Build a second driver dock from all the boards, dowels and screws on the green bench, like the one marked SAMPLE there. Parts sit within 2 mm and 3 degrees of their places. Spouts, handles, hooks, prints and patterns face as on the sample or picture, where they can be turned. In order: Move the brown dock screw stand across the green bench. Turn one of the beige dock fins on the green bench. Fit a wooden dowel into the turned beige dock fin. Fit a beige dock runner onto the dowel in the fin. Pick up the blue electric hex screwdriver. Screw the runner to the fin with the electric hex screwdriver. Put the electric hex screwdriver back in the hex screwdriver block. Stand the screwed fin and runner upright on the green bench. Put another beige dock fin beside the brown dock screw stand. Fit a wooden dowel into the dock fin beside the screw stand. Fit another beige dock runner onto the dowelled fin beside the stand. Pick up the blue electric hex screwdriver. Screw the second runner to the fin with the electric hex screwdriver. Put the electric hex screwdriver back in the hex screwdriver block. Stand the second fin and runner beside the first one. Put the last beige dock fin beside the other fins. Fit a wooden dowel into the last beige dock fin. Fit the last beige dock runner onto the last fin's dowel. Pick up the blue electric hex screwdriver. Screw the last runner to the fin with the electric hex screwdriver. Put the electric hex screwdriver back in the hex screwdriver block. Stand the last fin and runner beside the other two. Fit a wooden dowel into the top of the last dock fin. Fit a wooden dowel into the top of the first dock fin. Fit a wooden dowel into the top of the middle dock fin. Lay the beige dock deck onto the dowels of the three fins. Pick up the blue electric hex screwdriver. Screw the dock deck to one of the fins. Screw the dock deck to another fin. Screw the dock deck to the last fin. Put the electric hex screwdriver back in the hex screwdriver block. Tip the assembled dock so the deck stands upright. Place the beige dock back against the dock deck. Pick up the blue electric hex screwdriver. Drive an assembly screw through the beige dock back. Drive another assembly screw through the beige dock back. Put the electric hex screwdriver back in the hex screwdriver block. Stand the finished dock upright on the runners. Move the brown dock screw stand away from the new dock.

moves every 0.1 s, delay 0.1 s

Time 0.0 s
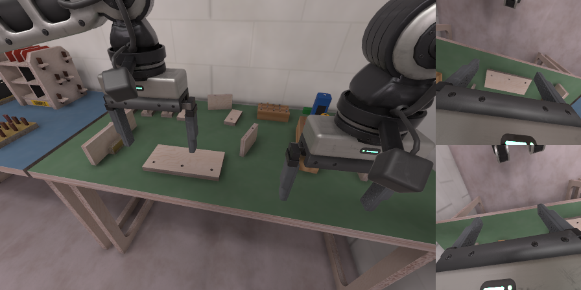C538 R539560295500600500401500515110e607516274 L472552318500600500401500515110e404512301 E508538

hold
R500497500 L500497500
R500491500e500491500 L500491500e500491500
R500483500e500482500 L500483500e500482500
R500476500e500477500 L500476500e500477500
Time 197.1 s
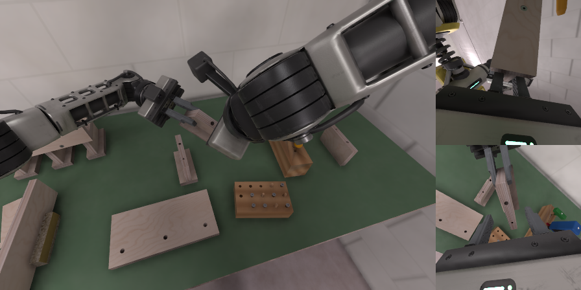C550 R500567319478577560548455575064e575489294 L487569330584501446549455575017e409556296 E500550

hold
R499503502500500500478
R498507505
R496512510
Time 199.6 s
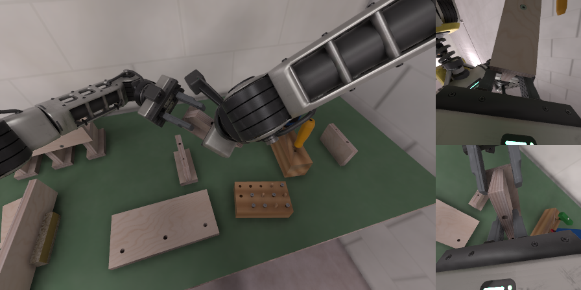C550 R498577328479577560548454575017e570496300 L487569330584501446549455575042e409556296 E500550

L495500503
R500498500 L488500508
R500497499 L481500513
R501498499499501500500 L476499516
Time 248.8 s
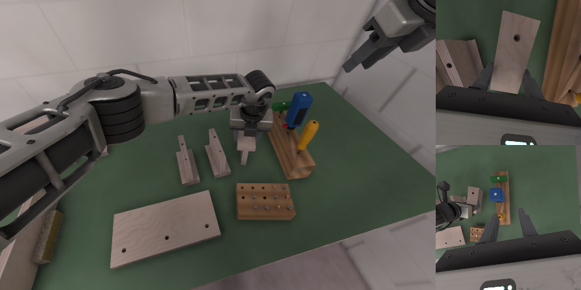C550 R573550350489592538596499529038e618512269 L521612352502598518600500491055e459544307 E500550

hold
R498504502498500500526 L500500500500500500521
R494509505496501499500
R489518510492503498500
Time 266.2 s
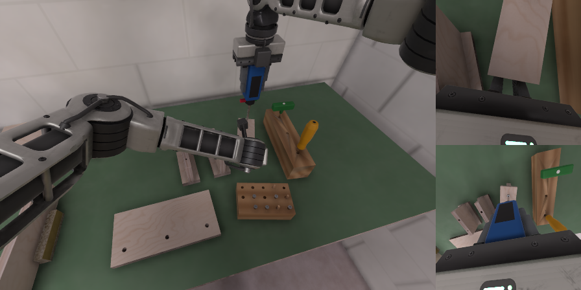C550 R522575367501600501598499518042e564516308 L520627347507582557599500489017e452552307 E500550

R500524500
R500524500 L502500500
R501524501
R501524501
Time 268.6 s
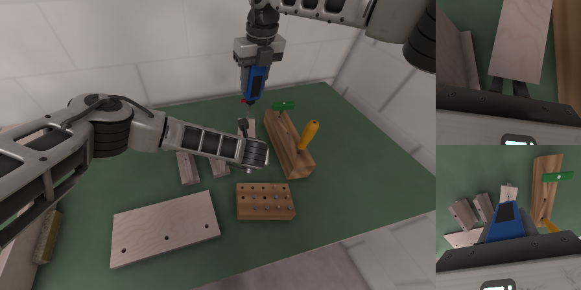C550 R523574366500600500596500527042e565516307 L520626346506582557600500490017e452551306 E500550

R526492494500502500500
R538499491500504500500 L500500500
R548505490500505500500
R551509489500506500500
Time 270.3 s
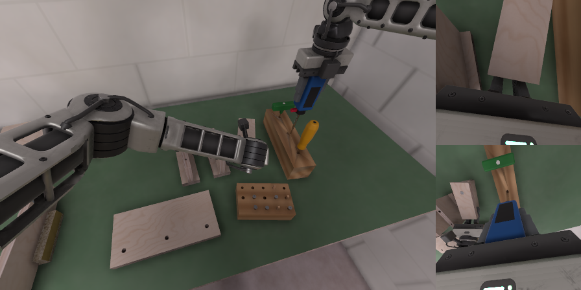C550 R559580361500600500599500513042e592518298 L520627346506582557599500490017e452551306 E500550

R499510503
R500507500
R500504500
R500501500
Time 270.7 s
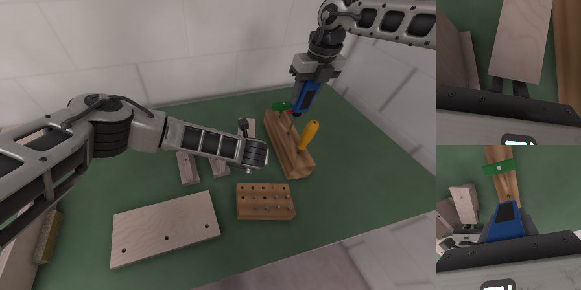C550 R559584362500600500599501513042e592520298 L520627346506582557599500490017e452551306 E500550

hold
hold
hold
R500503500
R500509500
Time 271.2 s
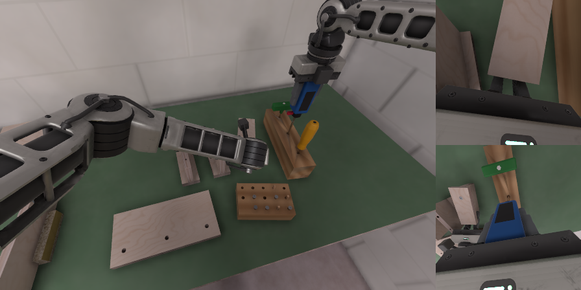C550 R559584362500600500599501513042e592520298 L520627346506582557599500490017e452551306 E500550

R500519500
R500525500
R500525499e498509502
R500519500e498506501
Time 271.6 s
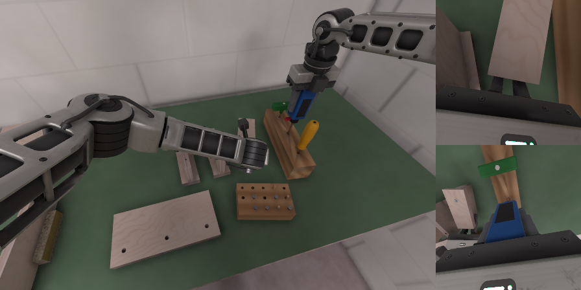C550 R559593362500600500599500513042e591524299 L520627346506582557599500490017e452551306 E500550

R500511500e499504500
R500505500e499503501
R499501500
hold
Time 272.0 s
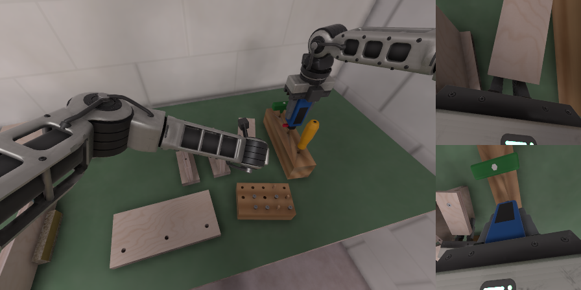C550 R559598362500600500599500513042e590526300 L520626346506582557599500490017e452551306 E500550

hold
hold
R500500499500500500522 L500496500
L500492500
L500485500499499499500
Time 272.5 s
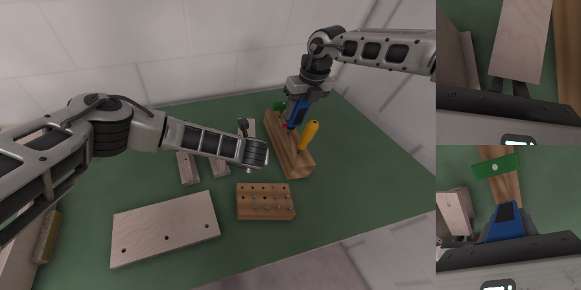C550 R559598362500600500599501513056e590526300 L520626346506582557599500490017e452551306 E500550

R500499500 L499481498496499498500
R500494500 L498479497493498497500
R500485500 L499481496489497495500e490487504
R500472499 L499484495486496493500
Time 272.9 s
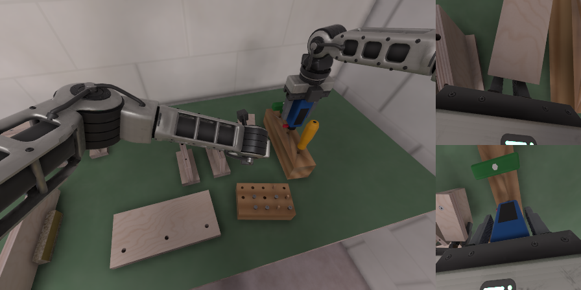C550 R559596362500600500599500513064e591524299 L520618345507586550600496492017e448546308 E500550

R500460499 L499485495484495492500
R499454499501498501500 L498486494484495492500
R498453498503496501500 L498486494484495493500
R494458493506493503500 L498486494483495493500
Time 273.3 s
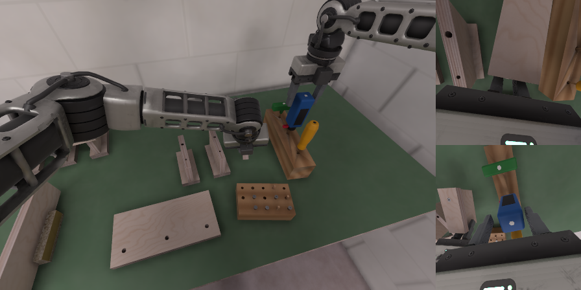C550 R559579362499600501599501515064e593516297 L519612343515594529599484502017e443544308 E500550

R490464487508490505500 L499486493483495492500
R486471481510487506500 L498486493484495492500
R482477477511486507500 L498486493484495492500
R479483473511486507500 L499485494483495492500
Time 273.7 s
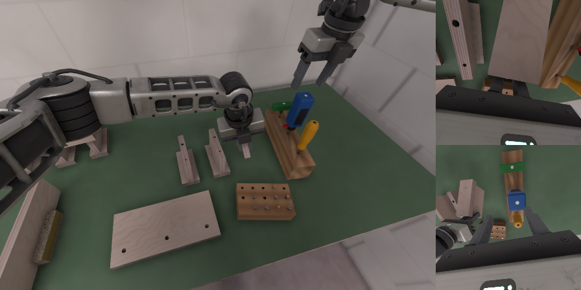C550 R554565356491599513595505531064e603512289 L519607340525597506596475514017e439545308 E500550

R477487470511485507500e522498477 L499484495483495492500
R476492468510485507500 L499484495483495492500
R476495467510485507500 L499484494483495493500
R476498468511485507500 L499484494484495493500
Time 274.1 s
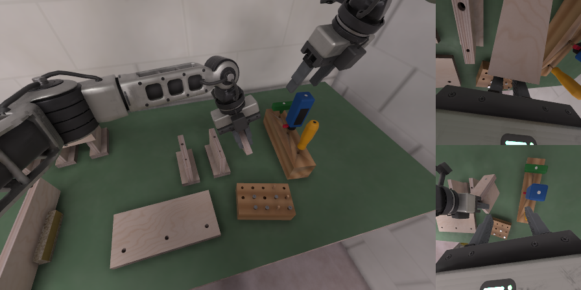C550 R544560343477594526585507551064e611512280 L518600337536592483591469529017e437547308 E500550

R476500468511485507500 L499484494484495492500
R476504467511486507500 L498484495483495492500
R477507468511486507500 L499483495483495492500
R479512472510486507500 L499483495483495492500
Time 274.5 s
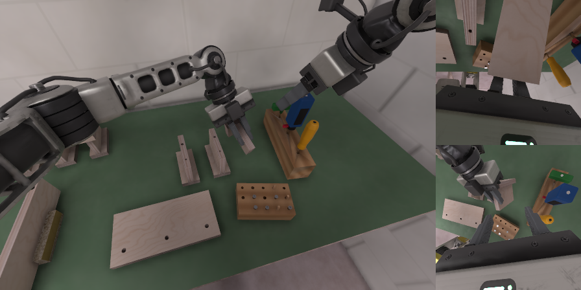C550 R534560329461585534572505569064e618517272 L518593335548580465584468543017e436549307 E500550

R483516477509487506500 L499483495483495493500
R488514485507490505500 L499483495483496493500
R493510491505494503500 L499482495484496492500
R497505496502497502500 L499482496483495492500
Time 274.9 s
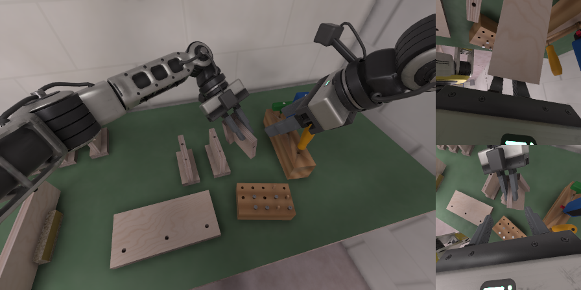C550 R527566321449577537559500581064e620522268 L517586333559563450578472556017e436551306 E500550

L498482496483495492500
R500500500 L499482496483495492500
L498482497483495492500
L498482497483495492500
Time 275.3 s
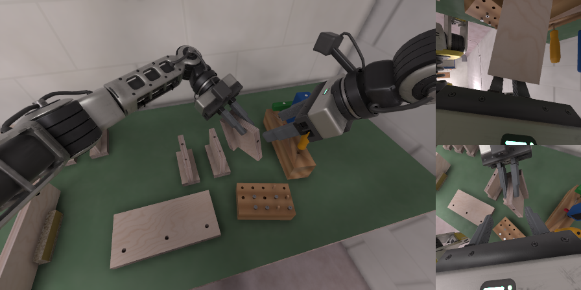C550 R527567320447576537558501582064e621522268 L517578331569542442570479568017e435555305 E500550

L498481497483495492500
L498481497483495492500
L498482498483495493500
L498483498485496493500
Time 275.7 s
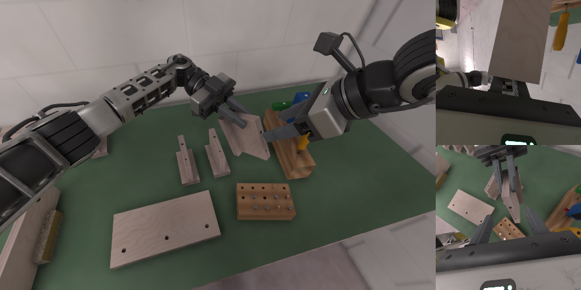C550 R527567320447576537558501582064e621522268 L516571330578518439563490577017e433560303 E500550

L498485498487497494500
L499490499490497495500
L499494499494498497500
hold
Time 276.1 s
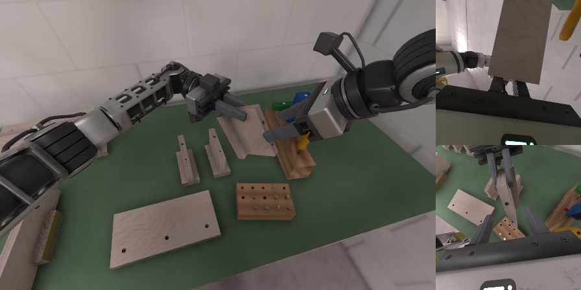C550 R527567320447576537558501582064e621522268 L515565329581501442558499581017e431563301 E500550

L500498500499500499500
hold
hold
R498503501500500500478
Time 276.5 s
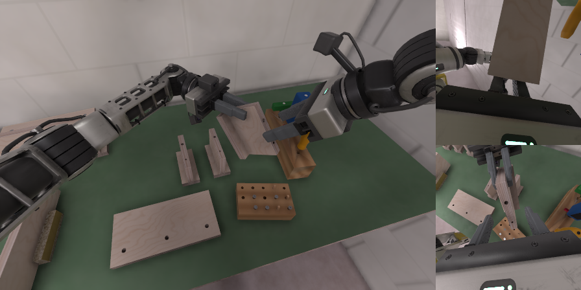C550 R527567320447576537558501582064e621522268 L515565329581500442558500581017e431563301 E500550

R495507503
R491513507500500499500e493499514
R488517509e490499518 L500500500
R487517510501500499500
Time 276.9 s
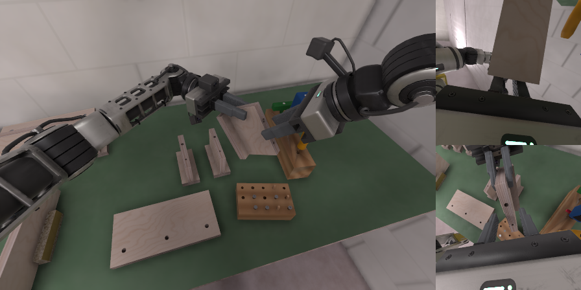C550 R524571322448577537558500582042e618523273 L515565329581500442558500581017e431563301 E500550

R489515508
R493510505
R496506503
hold
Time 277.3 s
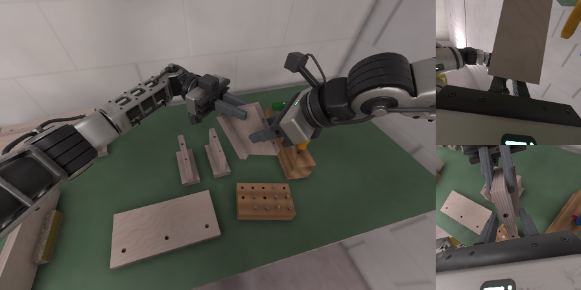C550 R520576326448577537558499582042e615524278 L515565329581500442558500581017e431563301 E500550

R500501500
hold
hold
R500500500500500500460
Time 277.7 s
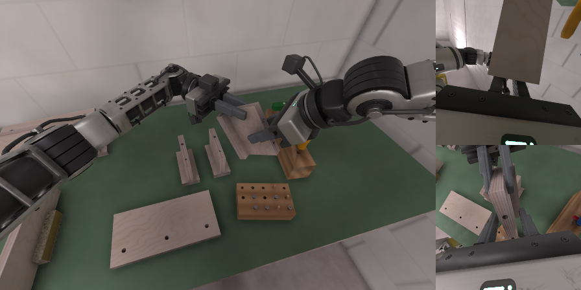C550 R520577326448577538558499582042e615524278 L515565329581500442558500581017e431563301 E500550

R500500500500500500460
R500500500500500500476
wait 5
L500500500500500500525
hold
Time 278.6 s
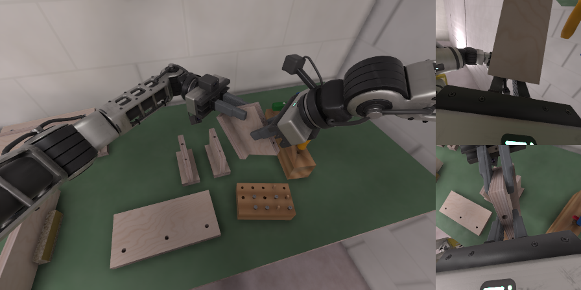C550 R520577326448577538558499582017e615524278 L515565329581500442558500581019e431563301 E500550

hold
hold
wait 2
L499500501
L495500503
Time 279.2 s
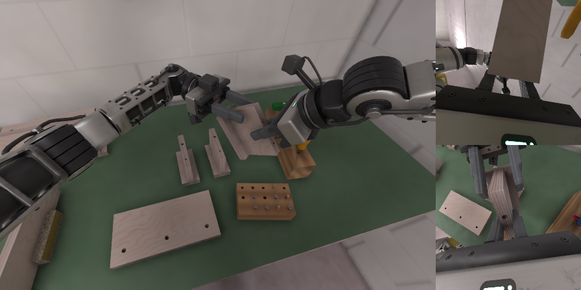C550 R520577326448577537558499582017e615524278 L515565329581500442558500581042e431563301 E500550

R500498500 L489500508
R501497499 L481500514
R502498500499501499500 L476500517
R504501502497502498500 L475499517
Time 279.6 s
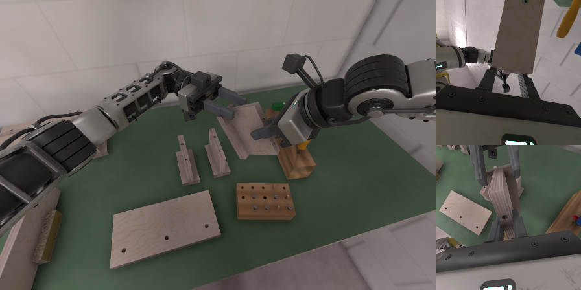C550 R521576325449578537558499581017e615523278 L508565334581500442558500581042e431561302 E500550

R503506507494505496500 L479500515
R502514512490508493500 L485499511
R502519516488510491500 L492500505
R502522517487510491500 L497500502
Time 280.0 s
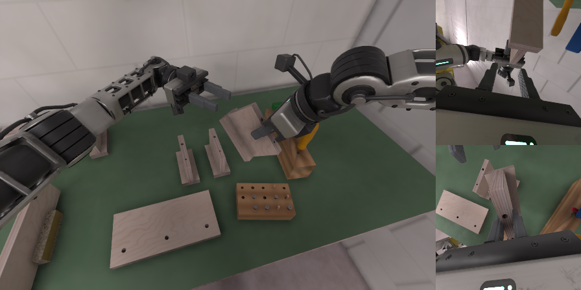C550 R522582330460587531566504575017e609522285 L501565339581500442558500581042e432557303 E500550

R502522517487510491500
R502522517487511491500
R501521517487511490500
R501521517487511490500e469500522
